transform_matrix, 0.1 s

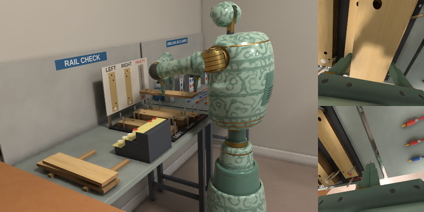R 390 -306 158, 3 18 -98, -17 -97 -18, 0. L 461 -36 188, 0 0 -100, 0 -100 0, 91. Base. Camera -428 1444 623, 52 -80 -29, -85 -53 -6
right matrix: 0.985 -0.168 0.027 0.390 -0.170 -0.970 0.176 -0.306 -0.003 -0.178 -0.984 0.158; gripper: 0.000
left matrix: 1.000 0.002 0.005 0.461 0.002 -1.000 -0.003 -0.036 0.005 0.003 -1.000 0.188; gripper: 0.091
base: 0.000 0.000 0.000

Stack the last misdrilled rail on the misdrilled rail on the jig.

right matrix: 0.985 -0.168 0.027 0.390 -0.170 -0.970 0.175 -0.305 -0.003 -0.177 -0.984 0.159
left matrix: 1.000 0.002 0.005 0.461 0.002 -1.000 -0.004 -0.036 0.005 0.004 -1.000 0.189; gripper: 0.081
base: -0.005 -0.024 -0.010
